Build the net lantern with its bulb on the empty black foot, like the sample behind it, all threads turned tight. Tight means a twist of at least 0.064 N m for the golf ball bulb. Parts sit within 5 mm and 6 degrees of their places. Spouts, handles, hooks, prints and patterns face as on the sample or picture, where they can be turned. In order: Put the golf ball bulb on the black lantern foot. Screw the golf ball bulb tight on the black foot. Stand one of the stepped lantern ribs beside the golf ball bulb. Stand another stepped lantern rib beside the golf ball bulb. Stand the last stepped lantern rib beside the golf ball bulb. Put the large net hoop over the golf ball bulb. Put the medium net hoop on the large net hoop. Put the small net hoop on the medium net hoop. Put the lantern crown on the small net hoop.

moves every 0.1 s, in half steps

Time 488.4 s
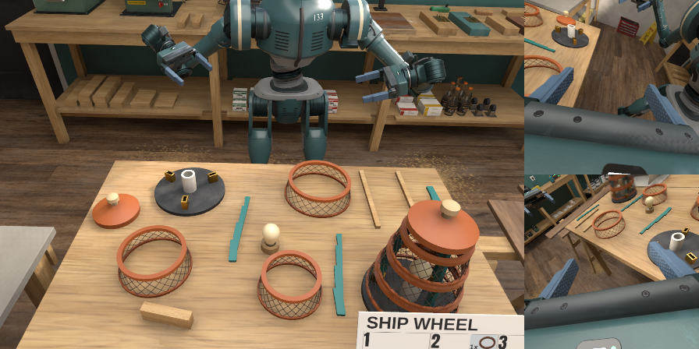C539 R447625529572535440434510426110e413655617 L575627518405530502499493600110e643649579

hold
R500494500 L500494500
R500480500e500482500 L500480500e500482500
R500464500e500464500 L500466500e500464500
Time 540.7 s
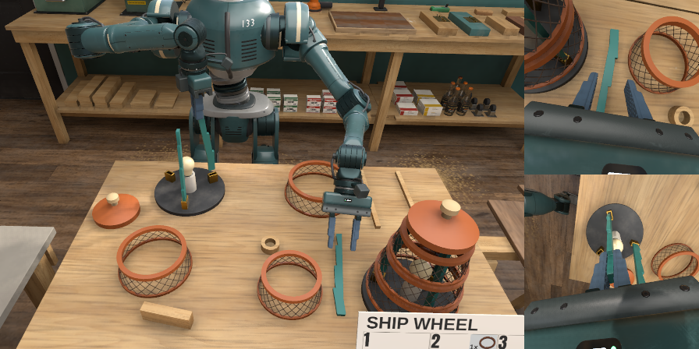C539 R457627469499600499552500414008e385583489 L549671395492577436401500512042e569634503

hold
hold
hold
R503506497 L500518492
R503514495502500500500 L500536482
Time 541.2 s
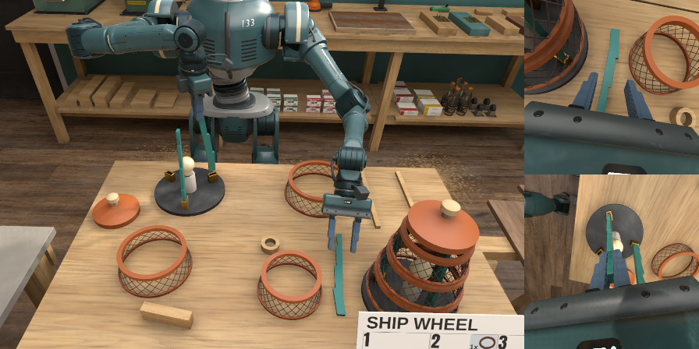C539 R457627469499600499551500414008e385584489 L550672395492577436401500512042e568634503

R503518497 L499548477
R500518498 L499546477
R500516500 L498540481
R500518500 L500532484498498500500
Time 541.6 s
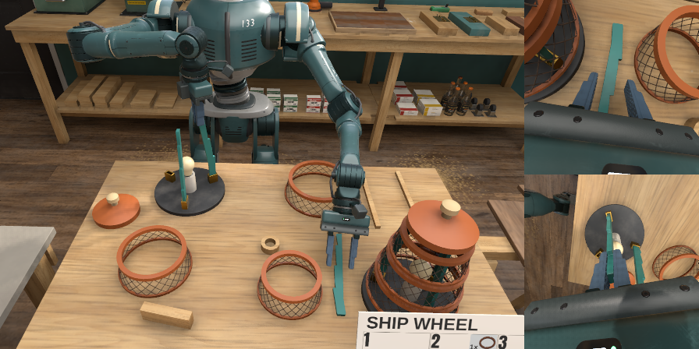C539 R458631468499600500552500414008e386586488 L549682390492577436401500512042e561635499

R500522500 L501528488
R500528500 L500526492500500500460
R500530500 L499516496500500500460
R500526500 L499506498500500500460
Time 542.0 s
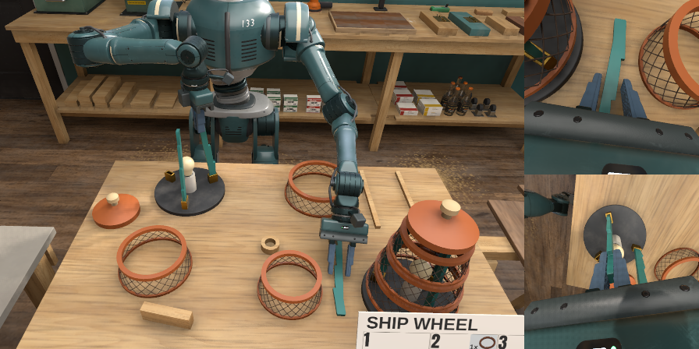C539 R458637468499600500552501414008e385589488 L549686388492576436401500512026e558635498

R500516500
hold
hold
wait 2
R500502500500500500518 L500484500
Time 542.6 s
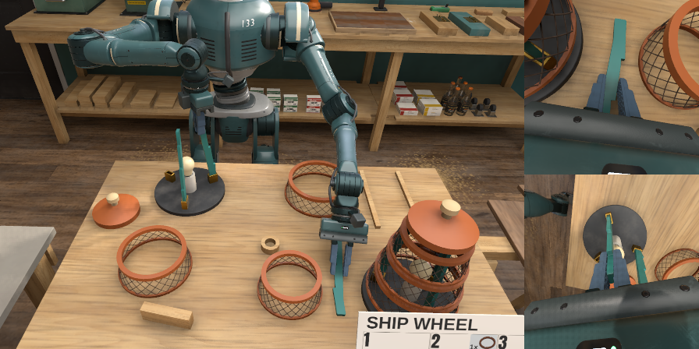C539 R458638468499600500552501414008e385589488 L549686388492576436401500512019e557635498

L498464501501498502500
L492442508504494507500
R500498502 L483428519508490510500e519492505
R500482502 L470416532514482518500
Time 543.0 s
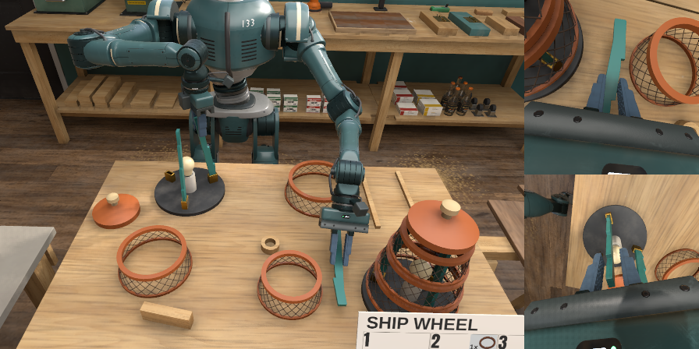C539 R458638468499600500552501414026e385590488 L548676390492578438400496508019e561633498

R500464500 L457414545523476526500
R500444498 L448414554526472531500
R507430497499498498510 L445418559530468532500
R530428486487492493500 L438432566535462535500
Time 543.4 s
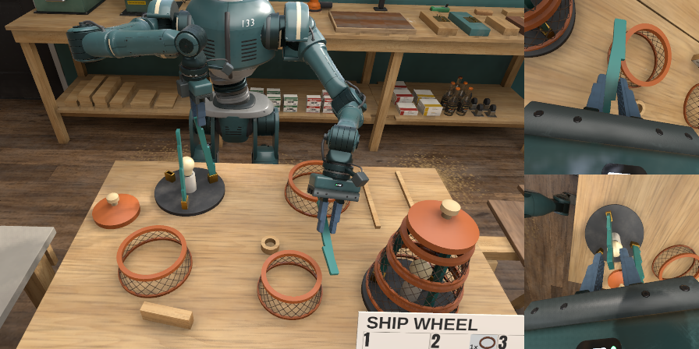C539 R458628468500600500552500414027e386585489 L538658400486585450404476486019e564630498

R557434474476482486500 L428448570539458536500
R580446465467476482500 L425474575541456534500
R590456459464472479500e536478494 L427494573542456532500
R592474458460470478500 L435510567539460528500
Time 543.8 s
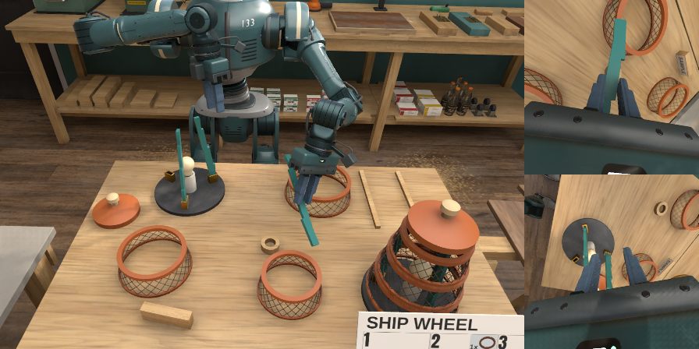C539 R473616462513597481563477426036e393579487 L523651415477592468422463450019e560631497

R588494459457472480500 L446518555532468522500
R578524463455472481500 L458518539523476518500
R572544465455474481500 L471514528518482512500
R560552473460478485500 L484506515
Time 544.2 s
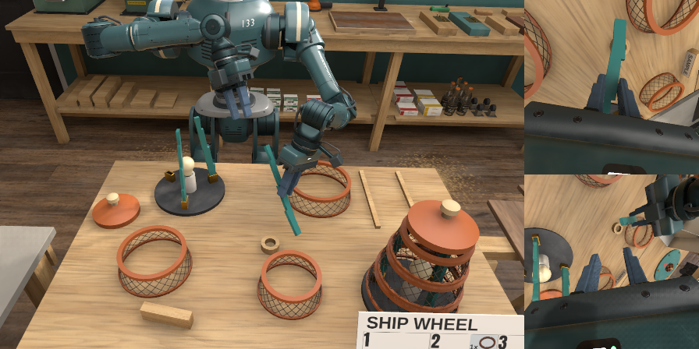C539 R488618455530586459570451448036e397583485 L515654424470593479437465431019e557635497

R548548478468480488500 L493502504503498503500
R536538486475486492500
R525528491483490494500
R513514497491494496500
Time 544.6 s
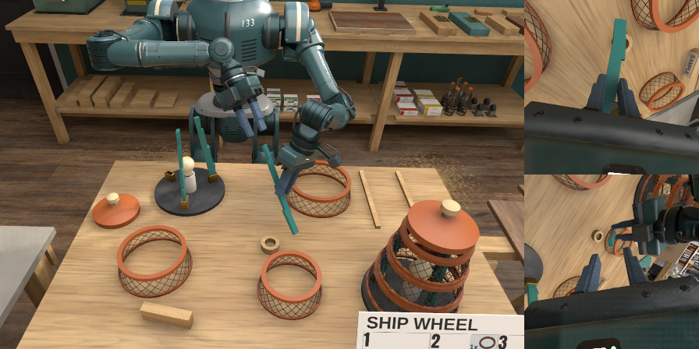C539 R498627451543573446571436470036e399589484 L514654425469593481439466428019e556635497

hold
hold
R504512491
R512526484500502502500
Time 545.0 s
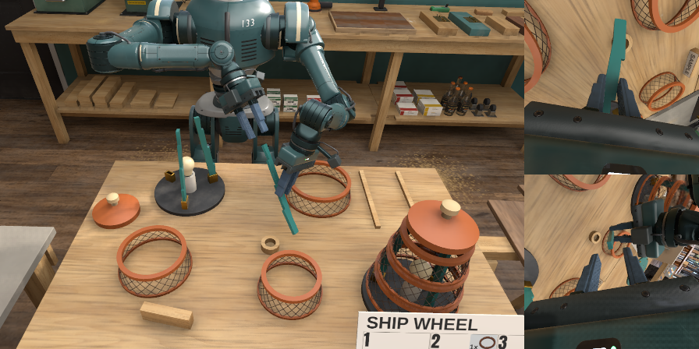C539 R499628450544571445570435472036e399590484 L514654425469593481439466429019e556635497

R520536476
R525540473
R523540471
R523540472
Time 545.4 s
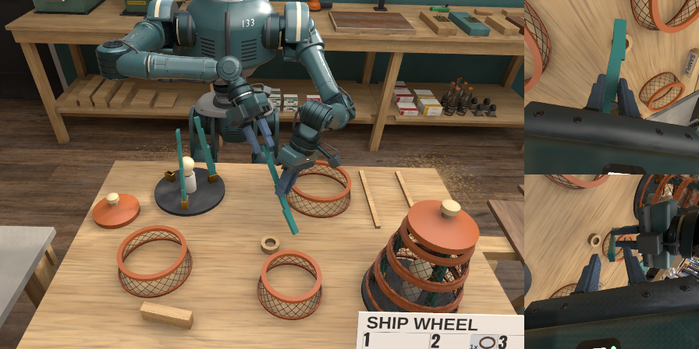C539 R503635445543572445571436471036e404595483 L514654425469593481439466429019e557635497

R518530475
R512524482
R507512489
hold
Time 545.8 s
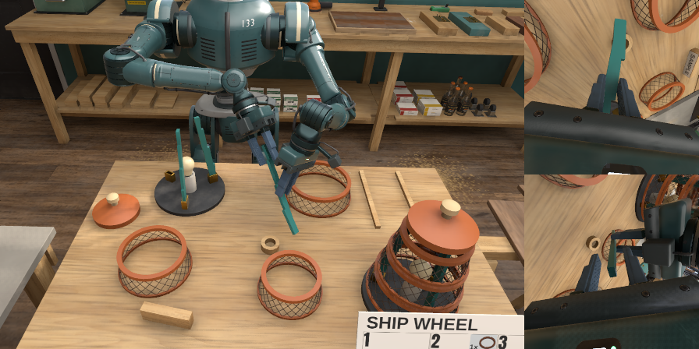C539 R507641441543572445571436471036e408598482 L514654425469593481439466429019e557635497

hold
R500498500500500500465
hold
R500500500
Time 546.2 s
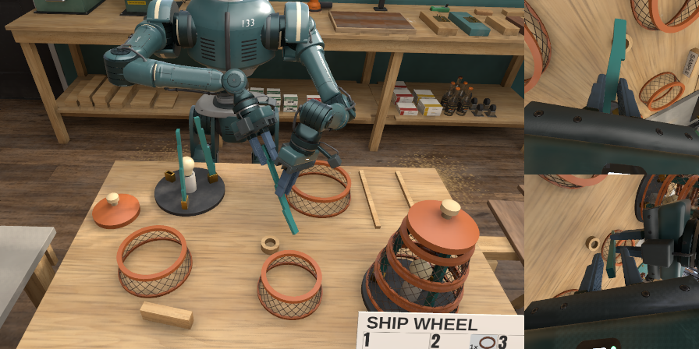C539 R507641441543572445571435472028e408598482 L514654425469593481439466429019e557635497

hold
hold
hold
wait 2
L500500500500500500523
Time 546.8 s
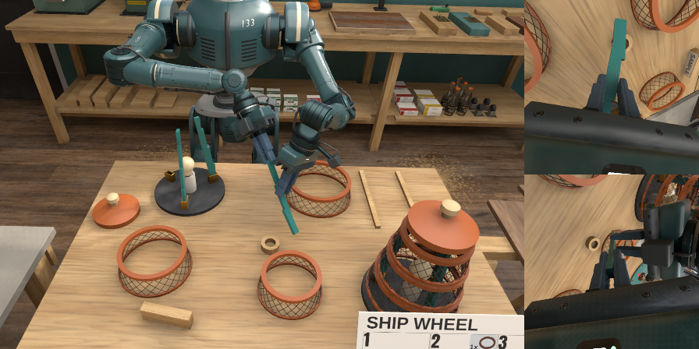C539 R507641441543571445571435472008e408598482 L514655425469593481439466429019e557635497

hold
hold
hold
hold
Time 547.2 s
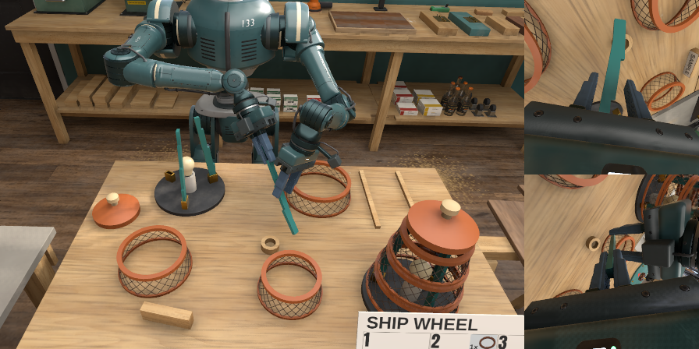C539 R507641441543572445571436471008e408598482 L514655425469593481439466429041e557635497

hold
L503490503
L511472507
L527460517495508497500
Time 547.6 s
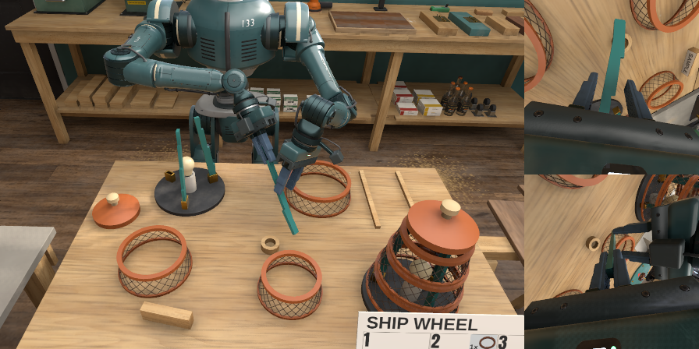C539 R507641441543572445571435471008e408598482 L515651426469593481439465429042e557635497

L550462530488524491500e559482520
R494494507504502501500 L575478546477542484500
R485484521512504501500 L595498559468560480500
R474470539520508501500 L603514567463570475500
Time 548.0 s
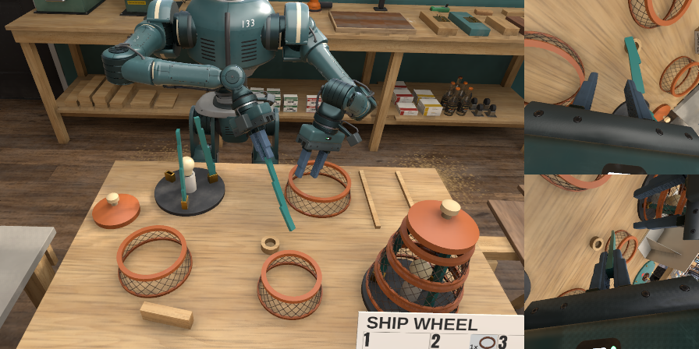C539 R505639443542575448570438466008e407597482 L531648436473592473415464461042e573633506

R462456557531512501500 L607518568462574471500
R448446572541516501500 L607520568462574469500
R439438584547520501500 L607520568463572467500
R433440593551524504500 L598520564466566468500e578448633
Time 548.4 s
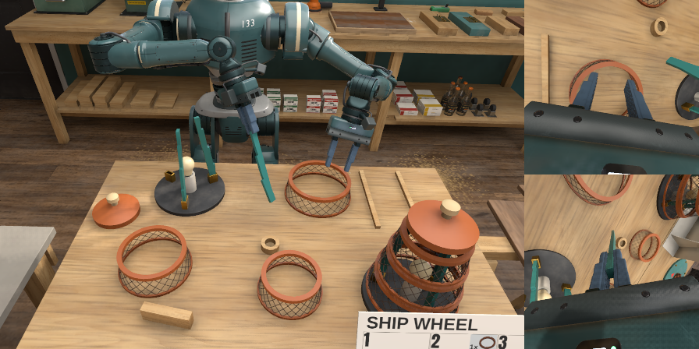C539 R494628459536587467565451441008e400590484 L554652450477589461403483517042e594629532

R429446594550528505500 L584520554472556471500e561432619
R421454592550534507500 L563524539480542479500e541430588
R415462593550540507500 L534530522489524487500e521454550
R407468589549548509500 L514530509495510495500
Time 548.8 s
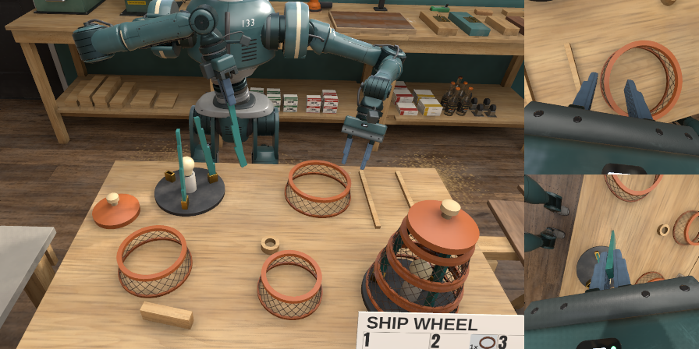C539 R479619475527596489551475418008e391585487 L564656457478587455409499542042e604617551

R399474581548556513500
R395482554541564516500e432480536
R391494511530574519500
R393504467517580523500 L500502500
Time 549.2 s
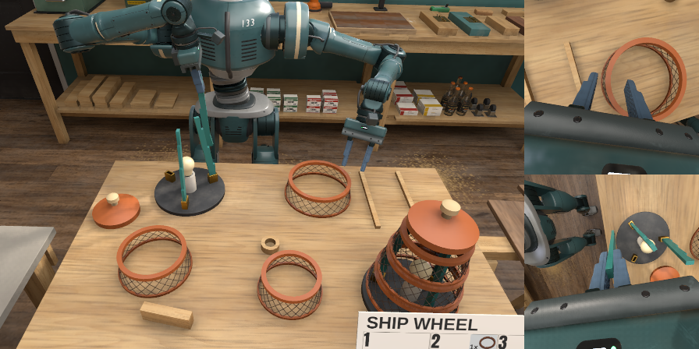C539 R455616485515599507503507400008e376582494 L565658457478586455410500544042e604616552

R398512433505578524500
R412522420495570523500
R430534428493556521500
R453542448494540515500
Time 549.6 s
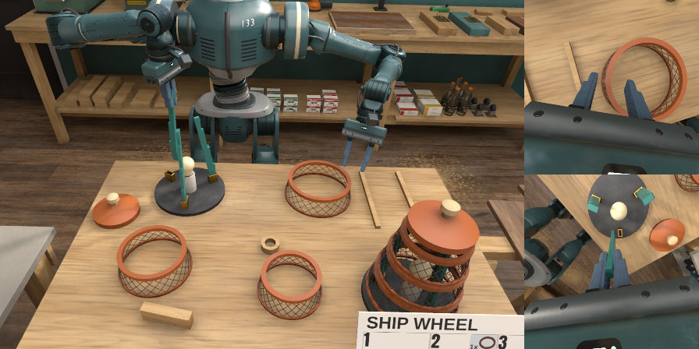C539 R438621470502600501457502410008e369582499 L565658457478587455410500543042e604616552

R476542472496522507500
R490534489
hold
R500504500
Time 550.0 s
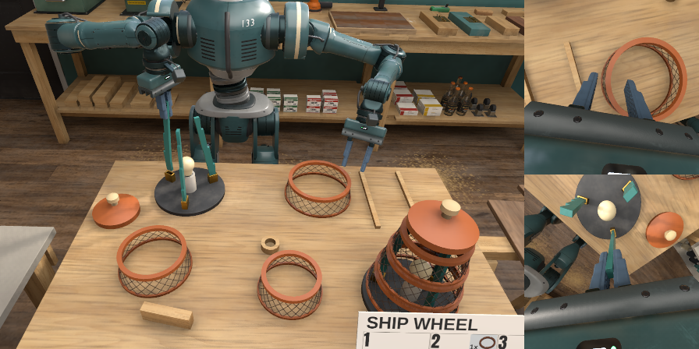C539 R436627468500600500451500413008e368584499 L565658457478587455410500543042e604616552

hold
hold
R500506502501500502500 L497516493
R497512503 L496532489
R498516501 L495544485
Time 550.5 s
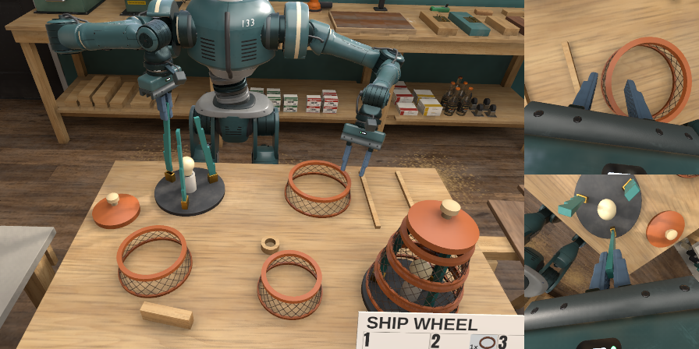C539 R436628468499600500452500413008e368585499 L564662456478587455410500543042e603619551

R498514500 L495546485
R500512500 L495542486
R500514500 L494538488
R500516500 L496532489
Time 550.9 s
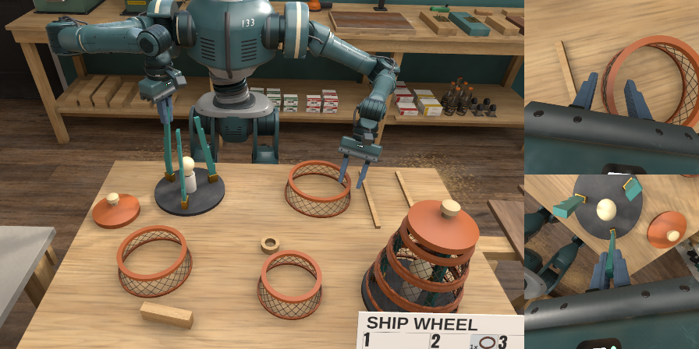C539 R436631468499600500452500413008e368586499 L563671453478587455410500543042e600626549

R500518500 L496528491500500500460
R500520500 L497518495500500500460
R500524500 L499508498500500500460
R500524500
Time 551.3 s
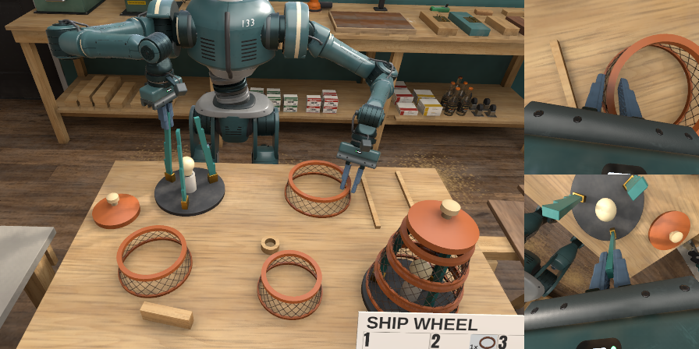C539 R436636469499600500452500413008e367588499 L563674452478587455410500543017e599629548

R502522499
R502514499
hold
hold
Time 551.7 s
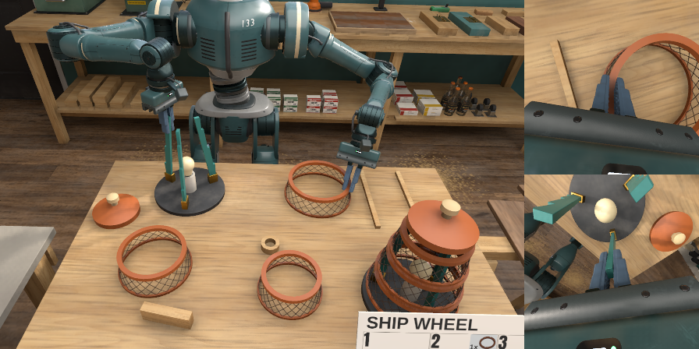C539 R436638468498600501452500413008e367589498 L563674452478587455410500543009e599629548

R500500500500500498518 L500480502
L494456501500502500500
L478432497500504500500
R500498500 L460418497500506500500
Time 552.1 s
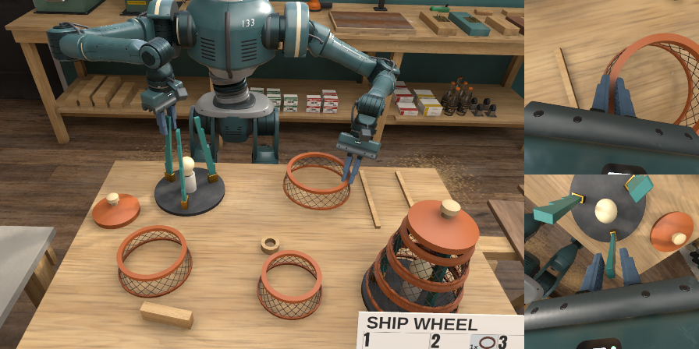C539 R436638468499600501452500413026e367590499 L560664452478587455411500545009e600627546

R500482500 L441406497500510500500
R500464500 L427400497500512500500
R500442500498502500500e505464503 L421400496502514500500
R496430493496504499500e505460505 L419400495502514500500
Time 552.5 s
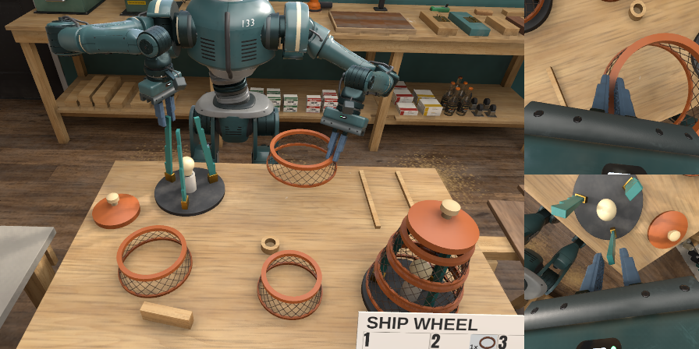C539 R436631468499600500451500413026e367586499 L547646451475587457414500551009e596627534

R484430463488516497500 L419398495500514500500
R470442434479530495500 L421396496500514500500
R460450408469542493500 L419398494500514500500e457460410
R455456395465548492500 L417400495500514500500e462436417
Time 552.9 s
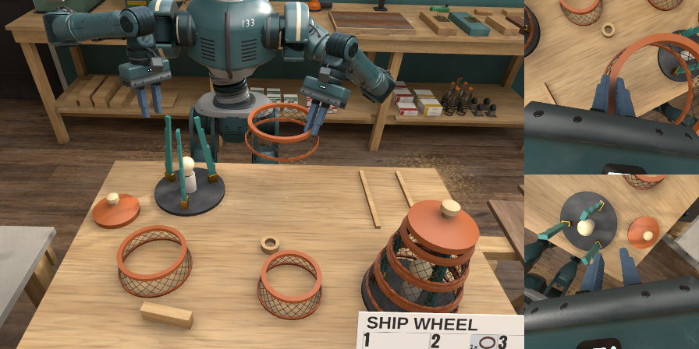C539 R430617454501599483432489427026e366581501 L528623450471587461421500561009e587623515

R450466390465548490500 L411408496500514500500e462422425
R448476387466546488500 L402418496500516502500e456418432
R448490387466542486500 L391434493500518502500e449428439
R449502385469540485500 L382448493500520502500e431446437
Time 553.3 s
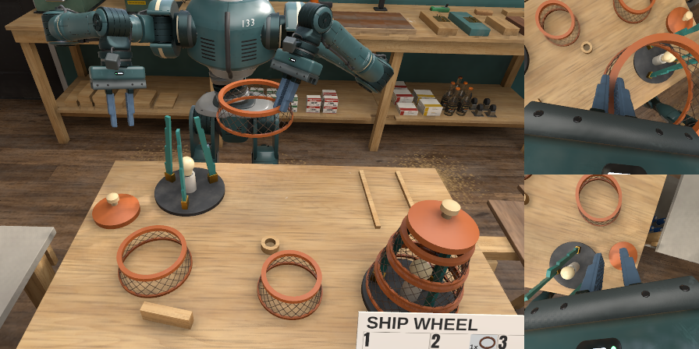C539 R420613433501593463413482453026e365581502 L510608449467587464427500569009e578607500

R448514387471534483500 L378468494500522502500e418468440
R450524390473532483500 L374482493500522502500e416476448
R449526392473530483500 L370492492500522502500e412484455
R452528396473528483500 L374500495499522504500
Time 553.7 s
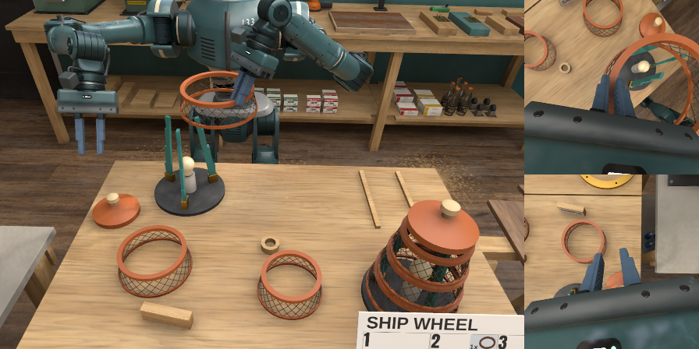C539 R410616410501584446403487478026e366586500 L484604448461587470439500579009e560601489

R458524408477526484500 L388506496497520503500
R464522424480522487500 L409512495498516501500
R475514441486516491500 L441518497500510502500
R482510461489510493500 L471526499
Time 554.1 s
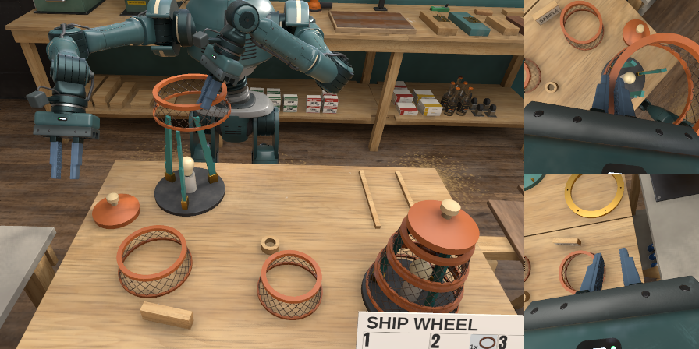C539 R402620394499576435400495495026e369590497 L464606447457587474449500586009e546600484

R494506480 L492520500
R499502494 L500508500
hold
hold
R510518502500500500517 L486504491500502500500
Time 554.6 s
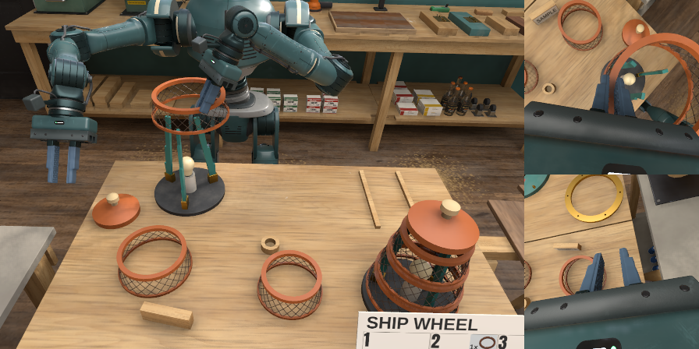C539 R401621391499574433400496497026e370590496 L463609447457586474449500586009e546602484

R519538506502500499500 L470512481500502498500
R529562509506498499500 L462536479
R537578511507496497500 L467560482502502499500
R548594513507494497500 L484584490
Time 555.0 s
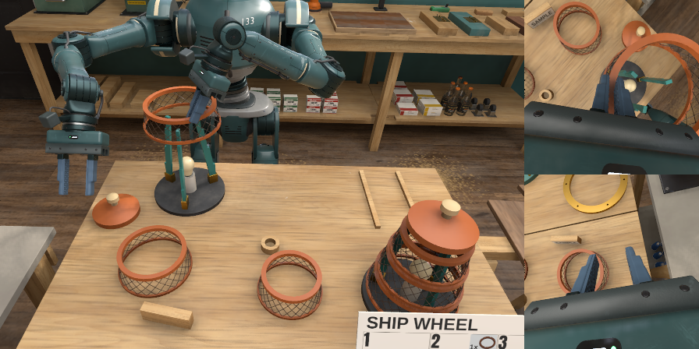C539 R407633393501576435400497496043e371595495 L457616443458587476450500587009e540604483

R552600514507494497500 L495594495
R546596513507496497500 L502600500
R535584510507498497500 L502598500
R521564507 L500600502
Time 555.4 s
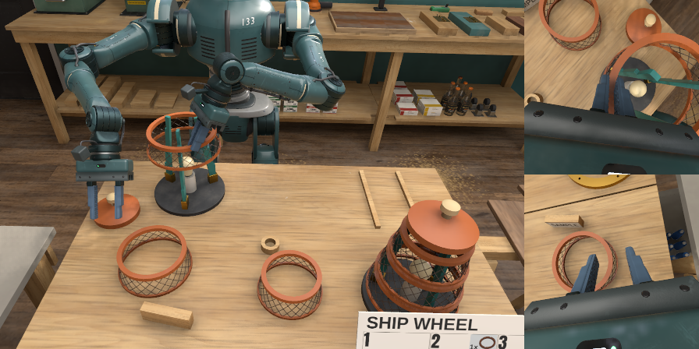C539 R416652396504579439400499493043e374603493 L456636442457587476450500587009e543615485

R508542502 L500598500
R502520500 L502594500
L502586500
R500500500 L500572502
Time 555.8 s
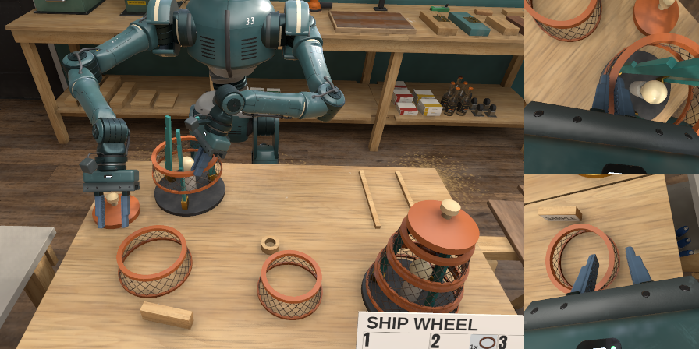C539 R417658396504580440400500493043e375606493 L456656443458587476450500587009e545624489

L500554500
L500538500
L500530500
L502518500
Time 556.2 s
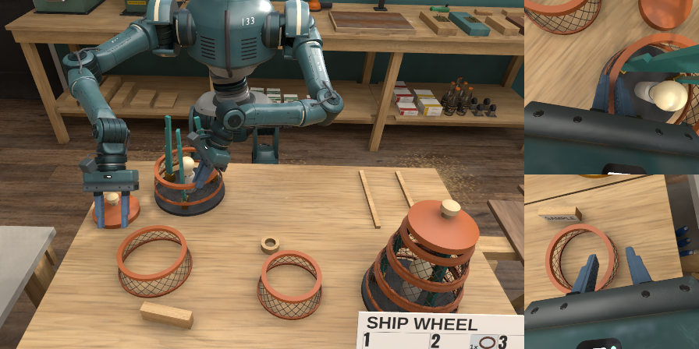C539 R417658396504580440400500493043e375606493 L456665443458587476450500587009e545629491

hold
hold
hold
R503518495 L498500500
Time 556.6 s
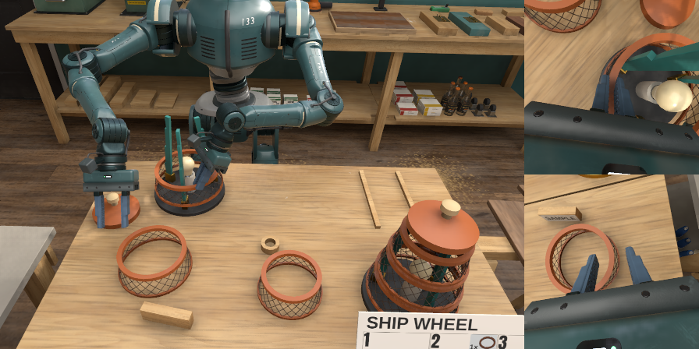C539 R417658396504580440400500493043e375606493 L456666443458587476450500587009e545629491

R507536489
R507548487 L498504500
R506548485502500500500 L500508500500500502521
R506544485
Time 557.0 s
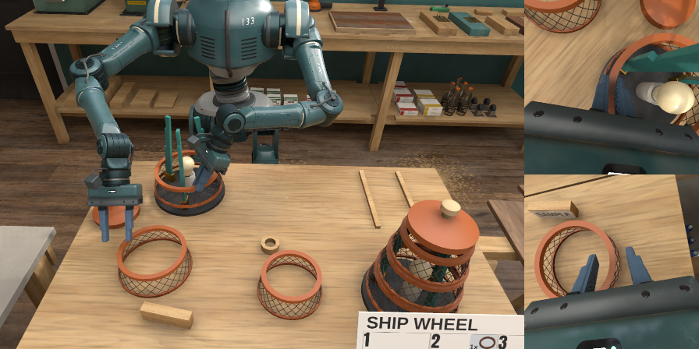C539 R419667393504580440400500492043e379610491 L456667442457587476450500587010e545629491

R503538486 L502502500500500500500
R501534488
R501528488498500500460 L500498500
R500518492498500500460 L505484503
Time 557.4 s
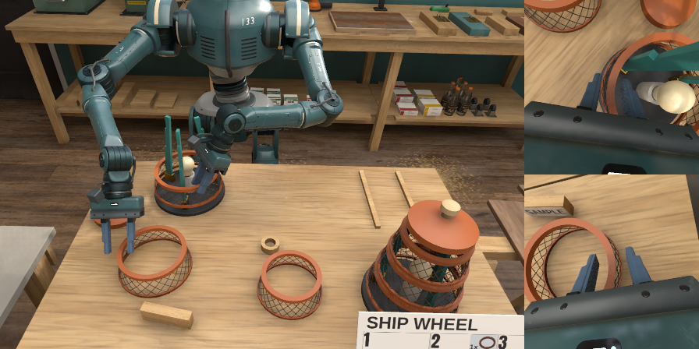C539 R419675390505580440400500492037e384613490 L456667443457587476450500587030e545630491

R501506496500500500460 L511466505
R500500500500500500467 L525448500500496500500
L533442489498494501500
L549458456497486503500
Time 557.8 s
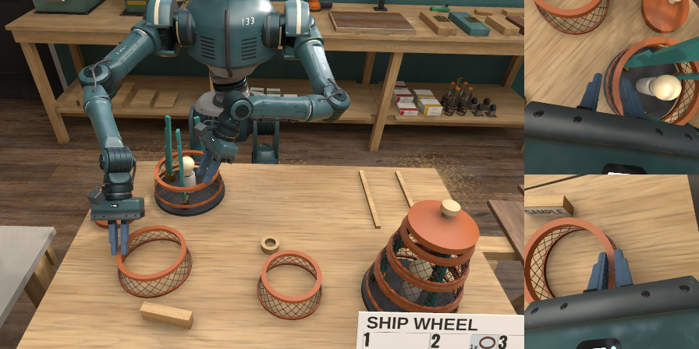C539 R419675390505580440400500492011e385614490 L461658442457587474448500586030e549626491

L561480424495478503500
L568492403495472505500
L568494401493472504500
L568494401493472504500
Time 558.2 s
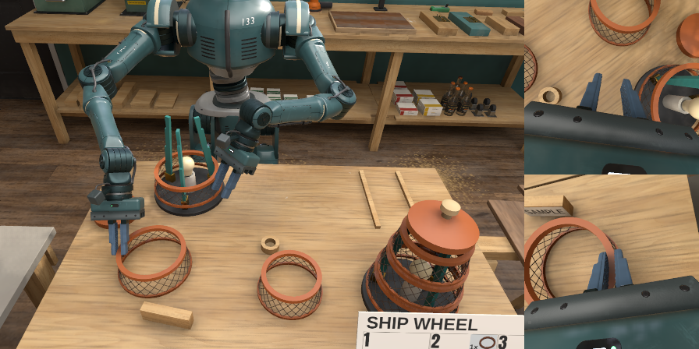C539 R419675390504580440400500492011e385614490 L476655422461584462432501573030e553623491

L565492404492474506500
L559494415494476507500
L549496429495480505500
L535498448495486503500
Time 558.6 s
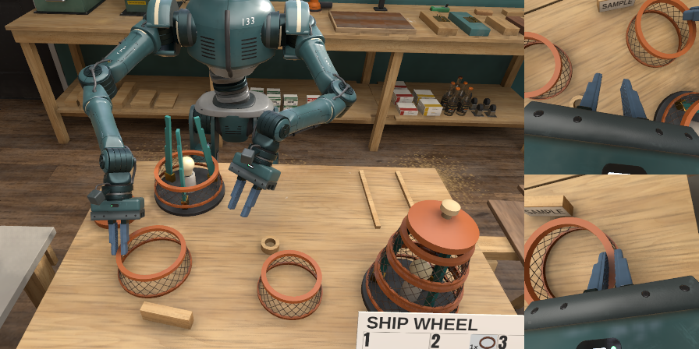C539 R419675390504580440400500492011e385614490 L488654405464581453421501562030e552621490

L525498465496490501500
L512498482498494501500
hold
hold
L500500500
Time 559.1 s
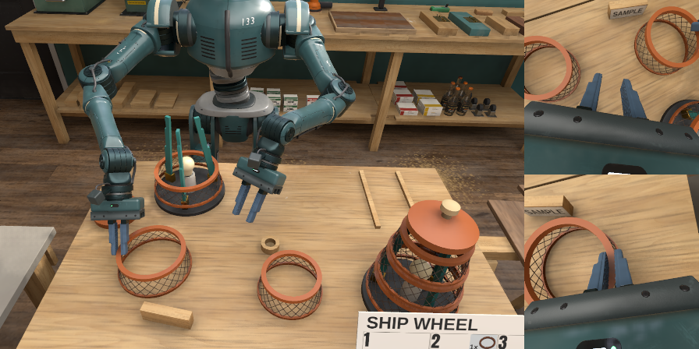C539 R419675390504580440400500492011e385614490 L490653402465580451419501559030e552621489

R500498500 L502500499500500500512
R500482500 L512504491498496501500
R502460500500498500500 L524508483493492504500
R503434505500494498500 L539514472490488506500
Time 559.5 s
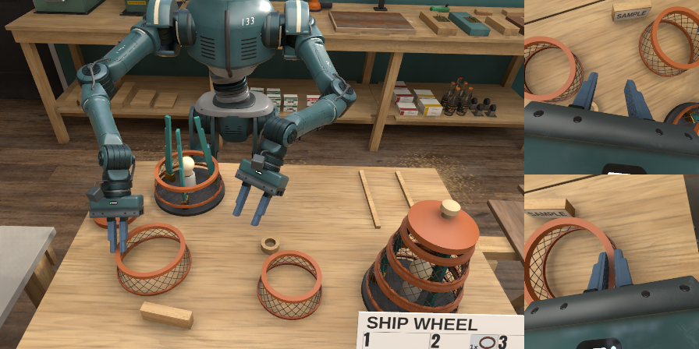C539 R419671390505580440400500492011e384612490 L492654400465578448418501557042e553621490

R504416509502488499500e475452502 L549518464488484509500
R504396511502482500500e472448506 L550520462486484509500
R507386514504476501500e476448507 L547518466488484509500
R508382518504474501500 L539512472490488508500
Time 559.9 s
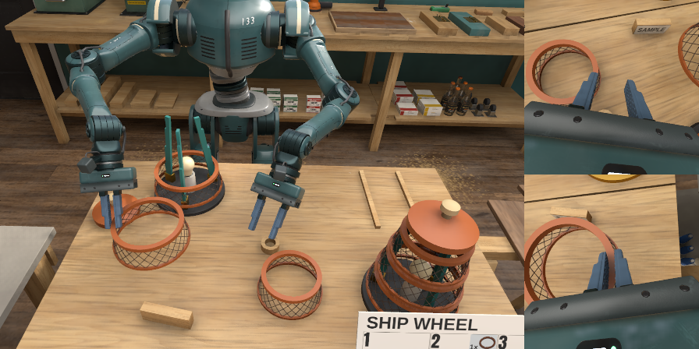C539 R420651392512581442402500480011e378602491 L503658393467571438412500547042e556625493

R508380518502472500500 L527508480493492504500
R508380518502472500500 L515504489496496501500
R505382522504472501500
R508386535504470501500
